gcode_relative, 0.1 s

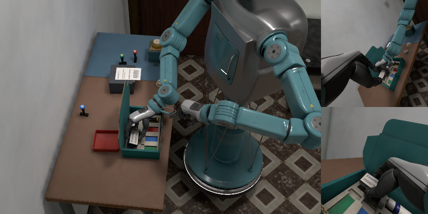R 577 120 908, 42 33 -85, 91 -21 37, 24, tips 15 19 124, 15 71 125, 7 45 62. L 418 255 1103, 14 -22 -97, -49 83 -26, 11, tips 15 -28 124, 15 -66 126, 6 -44 74. Base. Camera 834 1005 2213, -25 -58 -77, -92 39 0

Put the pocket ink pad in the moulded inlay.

T1 G91 G1 X0.2 Y-0.6 Z-5.2 A0.0 B0.0 C0.0 S8.7
T2 G91 G1 X0.0 Y0.0 Z0.0 A0.0 B0.0 C0.0 S10.5
